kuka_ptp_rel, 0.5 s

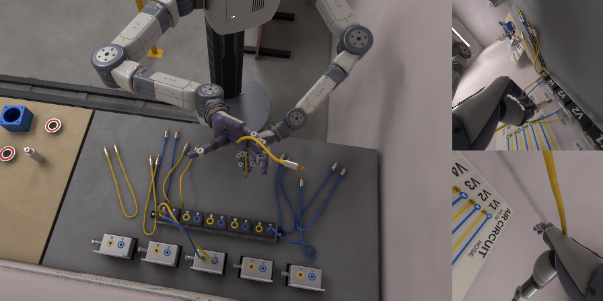R joints 97 52 -87 98 -20 -46 6, 730 -302 513, 71 -59 37, 58 80 17, 96, tips 15 -36 107, 21 129 108, 4 130 109, -13 130 105, -29 120 89. L joints 77 11 -99 73 6 13 -13, 630 -196 140, 76 -62 -20, 64 77 5, 0, tips 13 -36 124, 22 -43 123, 7 -51 126, -9 -41 62, -21 -40 56. Torso joints 709. Base. Camera 962 -377 1184, -36 12 -92, 34 94 -1

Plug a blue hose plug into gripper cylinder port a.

R: PTP_REL {A1 -0.98, A2 0.06, A3 0.22, A4 0.25, A5 -1.80, A6 -0.15, A7 0.43}
R: SET_little({little_x -0.7, little_y 1.6, little_z -1.1})
L: PTP_REL {A1 0.36, A2 0.03, A3 0.20, A4 0.20, A5 -0.06, A6 -0.05, A7 0.04}
L: SET_thumb({thumb_x 0.7, thumb_y -3.2, thumb_z -0.3})
L: SET_index({index_x -0.4, index_y 1.9, index_z -0.4})
